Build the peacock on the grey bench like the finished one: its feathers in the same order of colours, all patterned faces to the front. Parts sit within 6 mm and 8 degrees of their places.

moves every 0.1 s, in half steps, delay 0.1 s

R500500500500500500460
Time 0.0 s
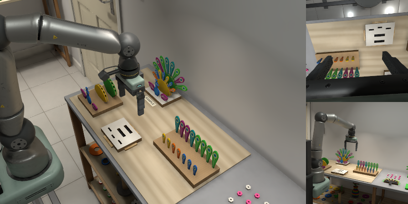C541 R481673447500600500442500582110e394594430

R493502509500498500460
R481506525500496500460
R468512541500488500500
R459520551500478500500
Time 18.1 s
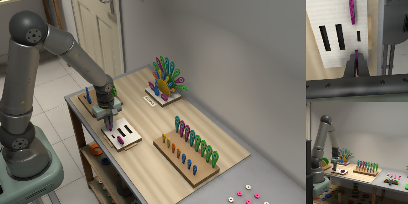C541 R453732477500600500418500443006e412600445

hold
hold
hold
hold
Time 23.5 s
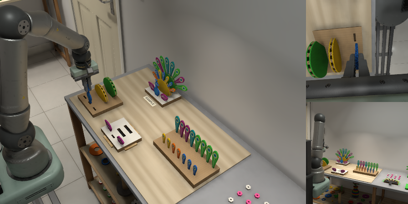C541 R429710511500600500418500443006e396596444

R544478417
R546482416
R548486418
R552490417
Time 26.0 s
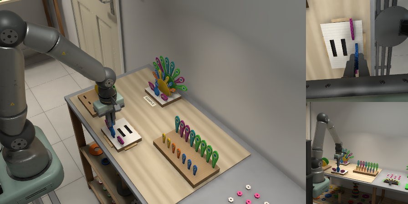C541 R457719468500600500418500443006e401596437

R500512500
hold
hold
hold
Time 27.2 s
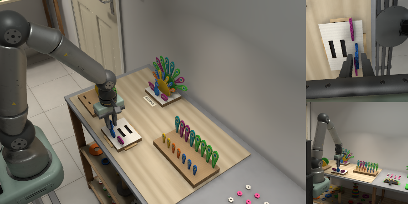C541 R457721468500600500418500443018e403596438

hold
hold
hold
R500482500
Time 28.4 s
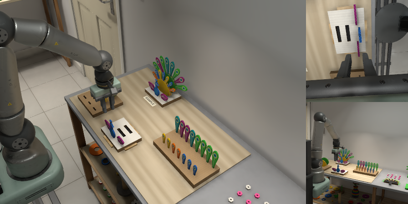C541 R453705481500600499418500443024e395595437

R468496598
R468500598
R470504597
R470506597
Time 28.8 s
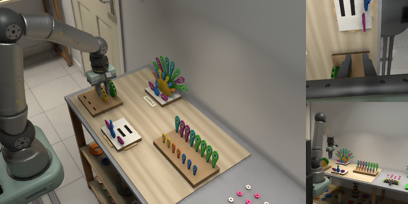C541 R446705503500600499418500443024e400597445

R468506596
R469506592
R474508583
R481512561
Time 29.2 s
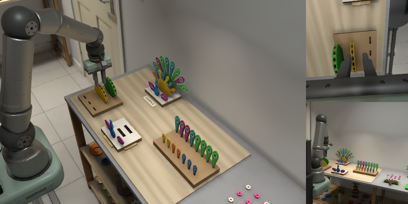C541 R439706524500600499418500443024e406601456

R487514538
R494516517
R499514506
R500508500
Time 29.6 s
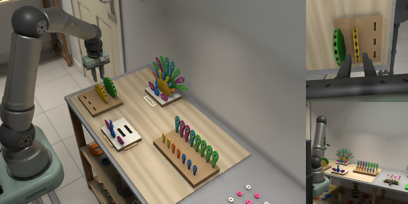C541 R437709531500600499418500443024e408603460

hold
hold
hold
R502516500
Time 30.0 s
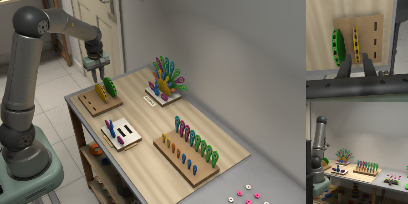C541 R437710531500600500418500443024e408603460

R502536500
R500550500
R498554500
R500544500
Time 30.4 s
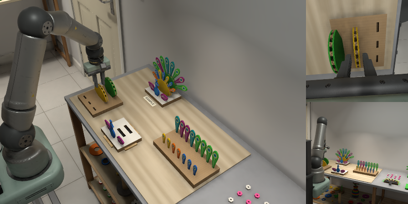C541 R437720531500600500418500443024e411606464

R500532500
hold
R500504500
R500500500
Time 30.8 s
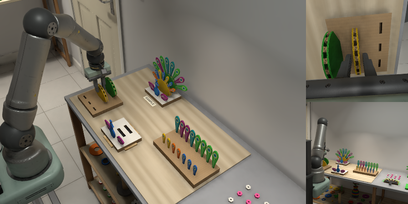C541 R437724531500600500418500443024e412607466

R500500500500500500485
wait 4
R500500500500500500497
hold
hold
R500488500
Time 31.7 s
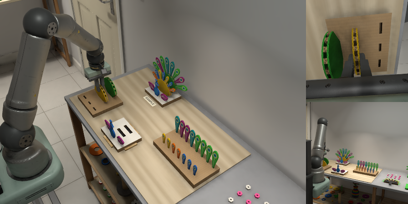C541 R437724531500600500418500443011e412607466

R502474498
R503466491
R508466483
R520468461
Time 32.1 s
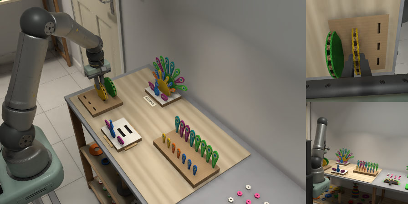C541 R437718530500600500418500443011e410604462

R532474441
R537484426
R540492417
R544498415
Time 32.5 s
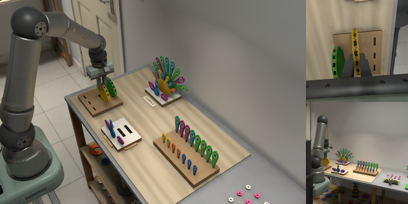C541 R444714516500600500418500443011e408600452

R542500415
R542502415
R542504413
R544504415
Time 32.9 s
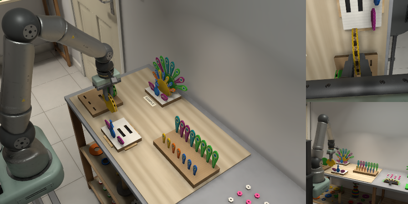C541 R454714497500600500418500443011e406598444

R542504415
R537504422
R534504432
R525508450
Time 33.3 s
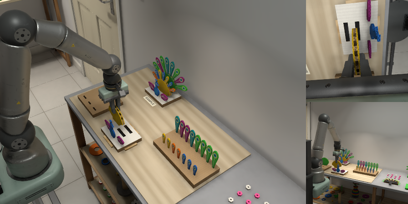C541 R462715479500600500418500443011e406597439

R515512467
R508514485
R503516495
R500512500
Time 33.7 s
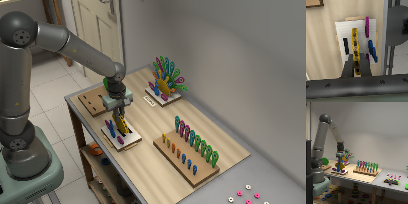C541 R466717473500600500418500443011e408598439

R500508500
hold
hold
hold
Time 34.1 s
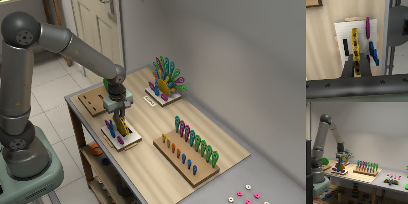C541 R466719473500600500418500443011e409598440

R500502500
R498506502
R498508502
R500510500
R500512500
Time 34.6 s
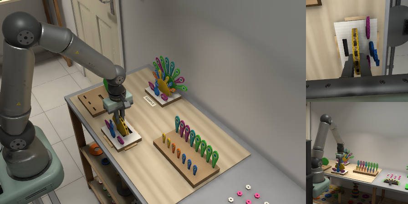C541 R465720473500600500418500443011e410599440

R500512500
R500510500
R500510500
R500512500
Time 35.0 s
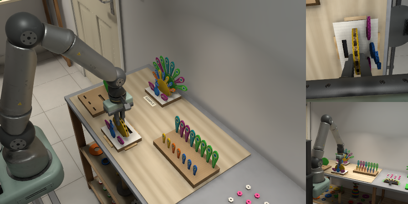C541 R465723473500600500418500443011e412599441

R500508500
hold
R500500500
hold
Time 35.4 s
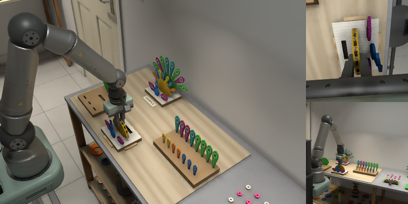C541 R465724473500600500418500443011e412599441

R500500500500500500513
hold
hold
hold
R500482500
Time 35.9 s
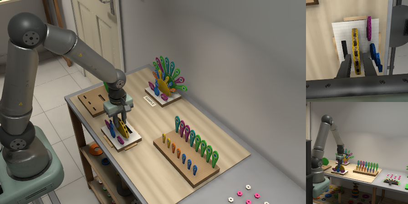C541 R465724473500600500418500443024e412599441

R500464500
R499454504
R496454515
R489456538
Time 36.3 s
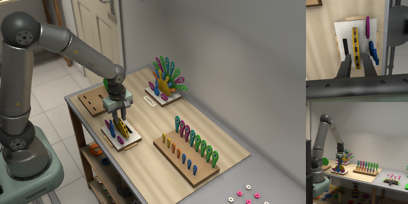C541 R465716474500600500418500443024e406597439

R485460563
R480470584
R475480593
R472490597
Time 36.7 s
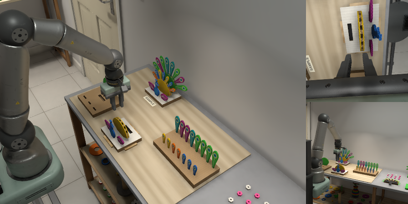C541 R461708489500600499418500443024e405598442

R472494599
R472496597
R472498597
R472500597
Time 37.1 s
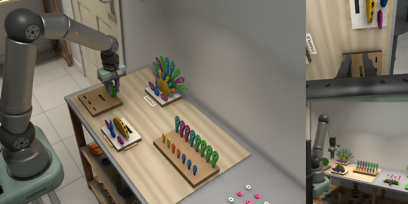C541 R455707510500600499418500443024e409601451

R472502597e512520553
R473502589
R476502580
R483504559
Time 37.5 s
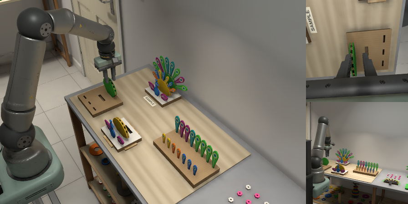C541 R449707531500600499418500443024e412605462

R487510538
R495512519
R499514506
R500508500
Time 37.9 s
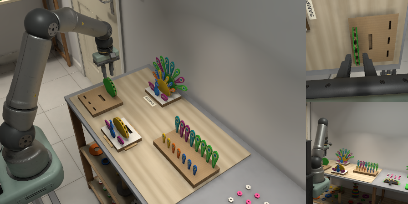C541 R447709538500600499418500443024e414608466

hold
hold
R502520498
R502540500
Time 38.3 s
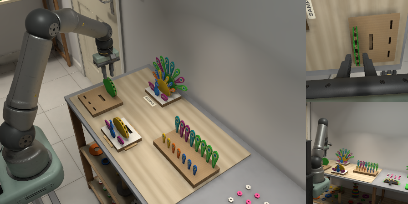C541 R447710538500600500418500443024e414608467

R500544500
R500534500
R500518500
hold
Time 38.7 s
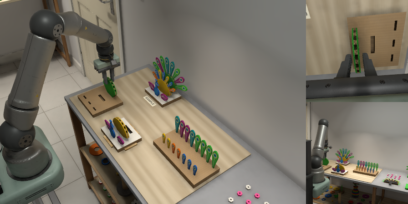C541 R447719538500600499418500443024e416610470

R500500500502500500500
R500500500502500500484
hold
hold
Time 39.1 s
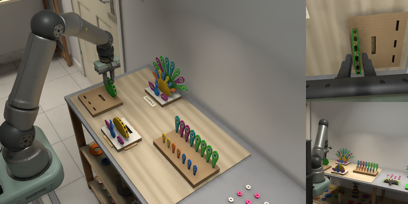C541 R447719538500600500418500443011e416610469

hold
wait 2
R500486500
R500474498
R503466491
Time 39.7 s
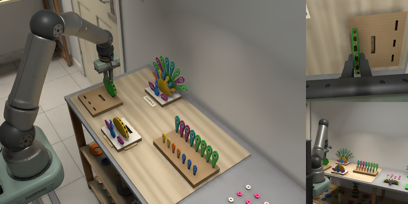C541 R447716538500600500418500443011e415609468

R510466482
R518468459
R525474438
R533482420
